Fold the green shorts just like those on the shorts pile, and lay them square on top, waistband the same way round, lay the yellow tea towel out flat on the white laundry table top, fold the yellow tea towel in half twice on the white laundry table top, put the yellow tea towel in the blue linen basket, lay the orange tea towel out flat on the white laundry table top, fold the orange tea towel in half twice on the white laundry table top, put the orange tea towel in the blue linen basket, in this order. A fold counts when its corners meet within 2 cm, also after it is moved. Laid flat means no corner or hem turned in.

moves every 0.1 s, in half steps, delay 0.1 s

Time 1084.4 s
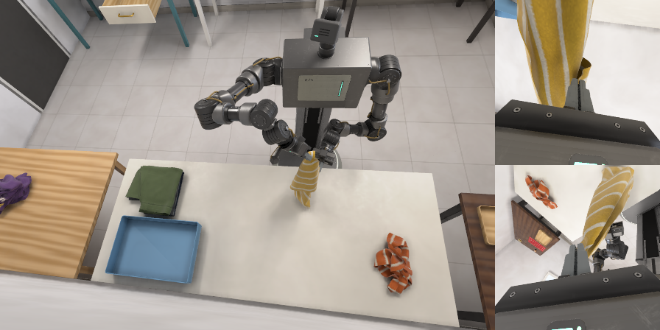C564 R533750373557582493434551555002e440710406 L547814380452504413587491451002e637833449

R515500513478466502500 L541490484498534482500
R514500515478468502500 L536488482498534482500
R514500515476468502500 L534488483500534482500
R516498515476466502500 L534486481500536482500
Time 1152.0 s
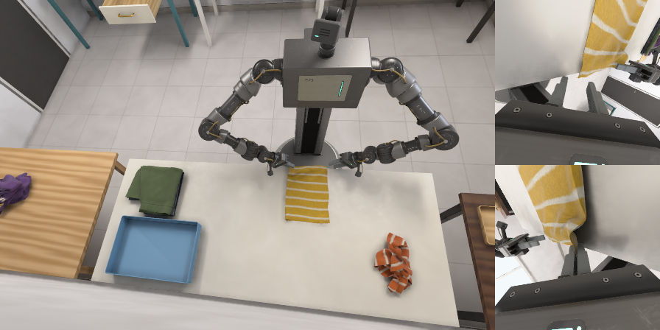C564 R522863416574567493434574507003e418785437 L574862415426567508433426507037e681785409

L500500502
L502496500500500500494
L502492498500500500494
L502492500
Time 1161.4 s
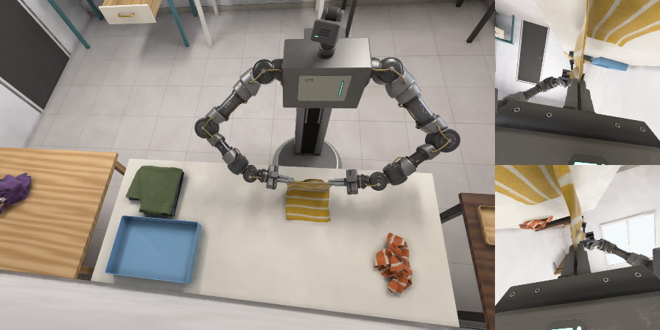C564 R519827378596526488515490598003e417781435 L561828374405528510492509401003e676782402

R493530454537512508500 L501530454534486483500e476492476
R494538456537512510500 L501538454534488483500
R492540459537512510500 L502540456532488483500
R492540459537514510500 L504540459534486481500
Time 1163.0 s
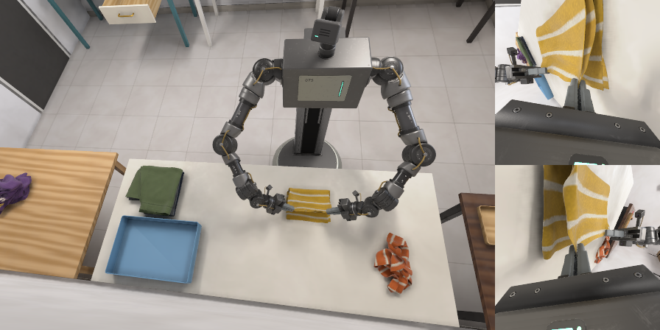C564 R517854350580559490559425530003e441784411 L560855345421561508553573457003e648784387

R492524477529522511500 L506522475526476481500
R492520483525518510500 L506520479521480484500
R493514489519514508500 L507514485515486488500
R491508495511508507500 L505508493
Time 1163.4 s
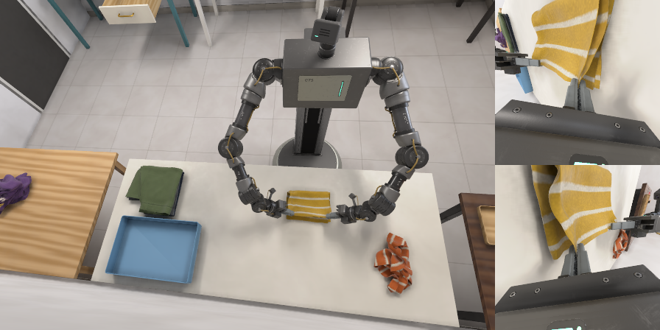C564 R517857346576564491565424508003e447784407 L560858341426567508564573477003e641783385

L506504499502498496500
R494500501
hold
hold
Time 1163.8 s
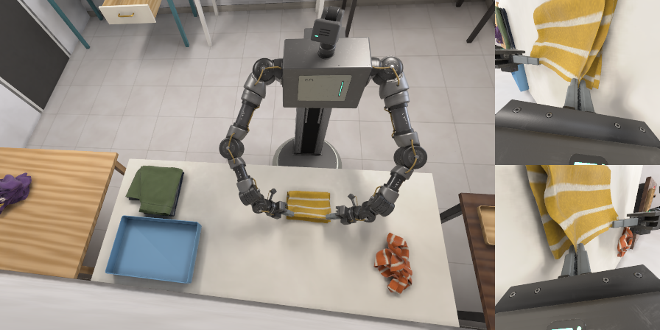C564 R517857345575565491566425506003e448784407 L560858341427568508565573478003e641783385

R494504499502500502500 L508506497502500498500
R496508498504502504500 L505510493504498496500
R496512496507506505500 L505514491508494495500
R495514494507508505500 L505518487507492493500
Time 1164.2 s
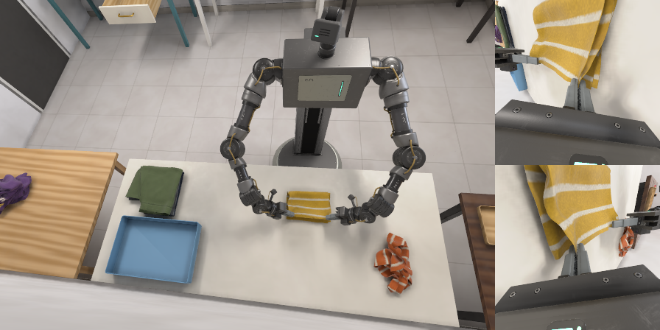C564 R517859345574566491566425502003e449784406 L560860340427568508566573482003e638783384

R495516492508506503500 L505520487507492493500
R495516492509506505500 L505518487508494495500
R497512494509506505500 L505516489508494495500
R496510496506504503500 L505512493506496495500
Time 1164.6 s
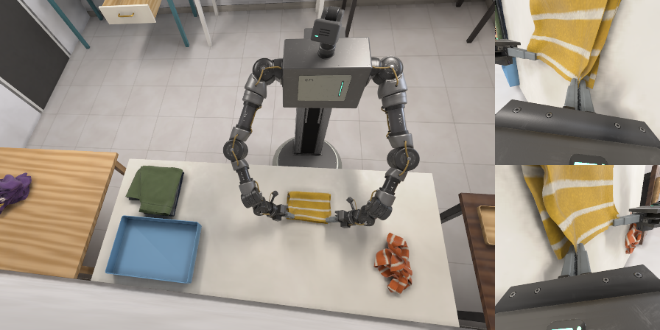C564 R517861343573568491568427494003e453784404 L559863338428569509568572490003e632784383

R496506498502502502500 L506506495
L504502498
hold
hold
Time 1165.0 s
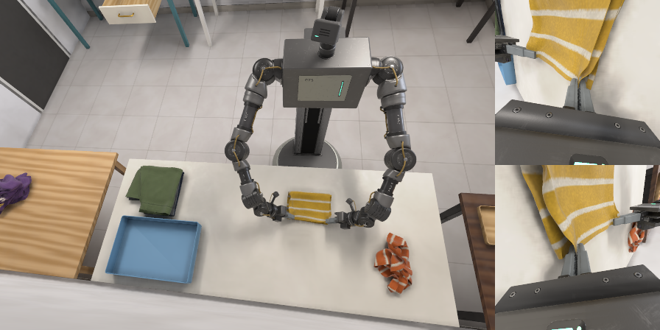C564 R517862343573568491567427492003e454785404 L559864337429570509569572492003e630784383

R500498502500500504511 L502498500500500498511
R502494502 L498496500
L498496500
R502498500
hold
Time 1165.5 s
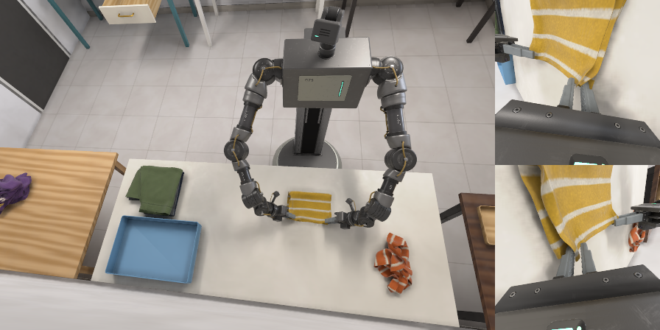C564 R517861343572569491569428492014e453784404 L559863337429570509570571492014e630783383

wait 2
L500500502
hold
R500500502
hold
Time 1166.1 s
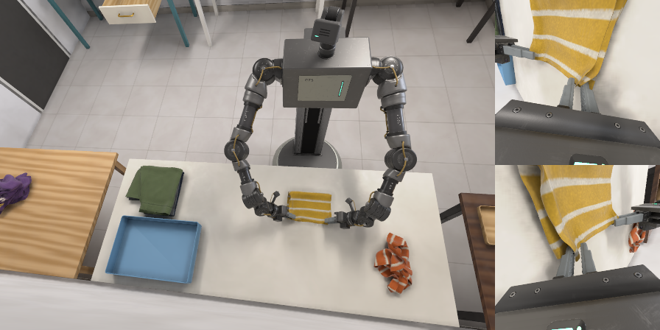C564 R517861343572569491569428492014e454784404 L559863337429570509570571492014e630783383

R500500502
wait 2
R490498501500500498500 L508498499
R478496502 L518496498
R466492503 L528492497
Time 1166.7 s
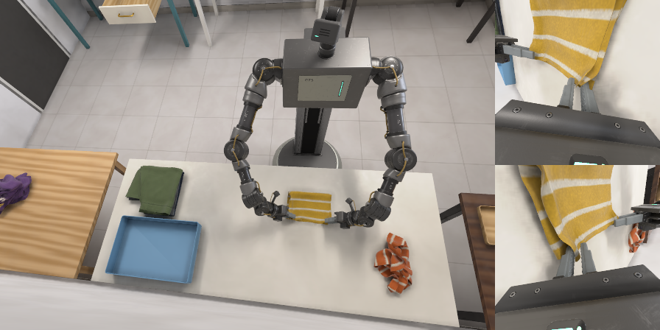C564 R516861343572569491568427492014e452784404 L560863337429570509570571492014e632783383

R460488506500500498506 L534488497498502502506
R454484507494494501500 L538484496492506501500
R459482508486486505513 L536480498486514499513
R463476508481482508500 L534476501480518500500e546476497
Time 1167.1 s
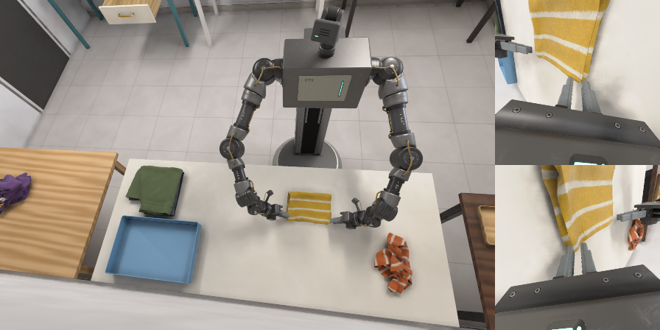C564 R507858344572569491569427496025e446781406 L567860336429570508569571487026e639781383

R465474510481480508503 L532474501478520500503
R471474509482482506500 L526474503482518498500
R481480508488486505500 L519480504488514497500
R490488503 L510488501
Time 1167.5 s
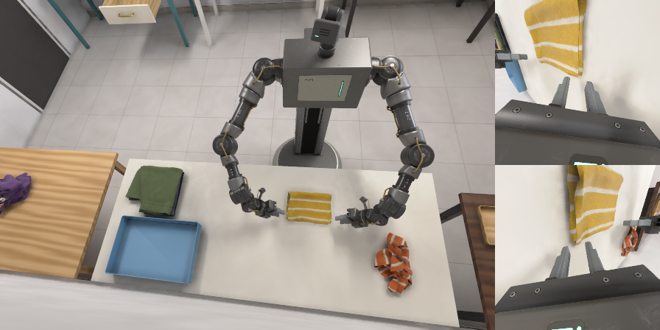C564 R501853346570571491571432515030e439777408 L573855336431572508567567468030e646776383

R498496500498498500500 L504496500498502500500
L500500500
hold
R500500500500500502495 L498500500500500500495
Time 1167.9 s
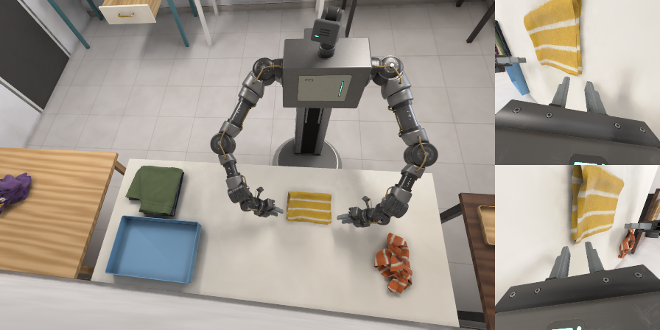C564 R500853346569571492572432517030e439776409 L574854337431572508566567466030e647776383

R506502495500502504500e503492494 L492502497502498498500
R513504489503506506484 L481504494501494494484
R522510482505510510500 L469508491501490490500
R528516479506514516494 L461514490503486486494
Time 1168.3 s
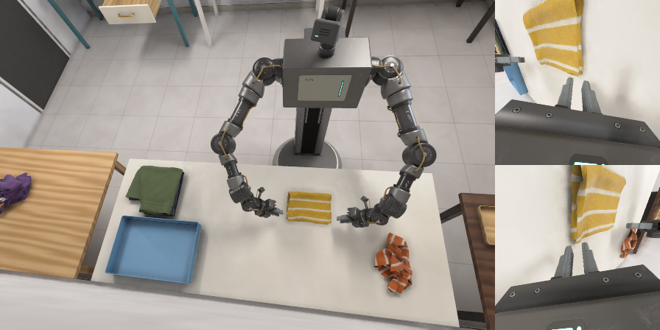C564 R502853345567574491574435514014e441776406 L572855336433574506569565468014e644776382

R530520479506516518500 L457518490504486483500
R532522479506516516495 L457520492502486484495
R532528481506516516500 L459524492500484484500
R532532483506514516500 L463528494500484484500
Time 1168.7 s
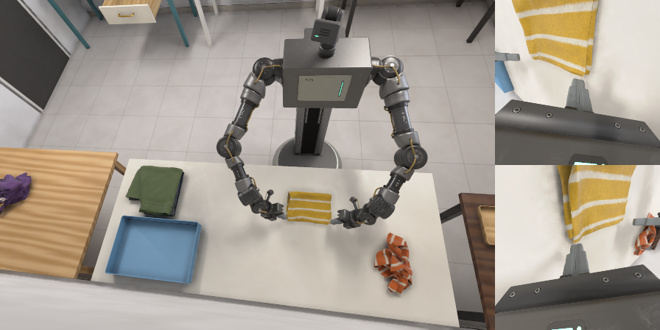C564 R509858340557581487582443503000e450777402 L563859334442581502579557477000e634777380

R527528487503512514500 L469526495501488488500
R521520492501508510500 L478520498501492490500
R510512497501504506500 L490512499
L496502500500498498500
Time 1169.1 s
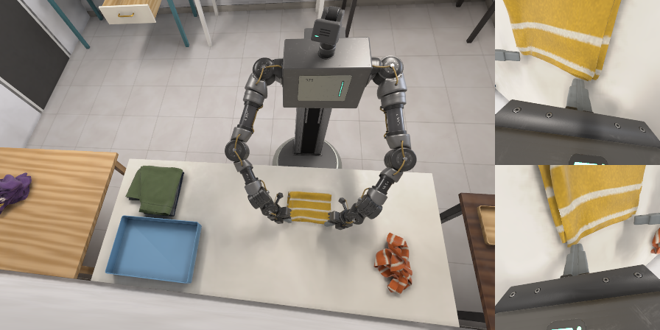C564 R514863338548586485587450495000e457779400 L557864333449586498585550484000e626779380

hold
hold
R500506498 L500506500
R500512498 L500512500
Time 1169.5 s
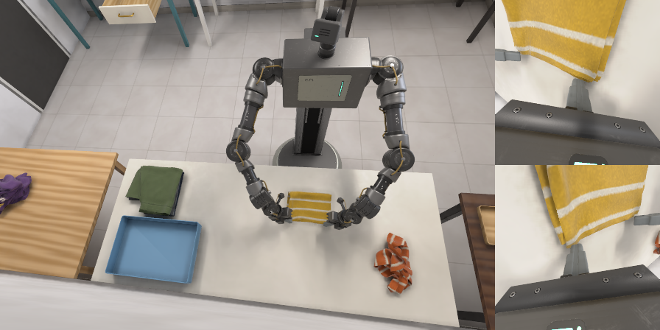C564 R514863338548587485587451495000e457779400 L557864333449586498585550484000e626779380

R500516500500502498500 L500516500
R502514500 L500514498
hold
hold
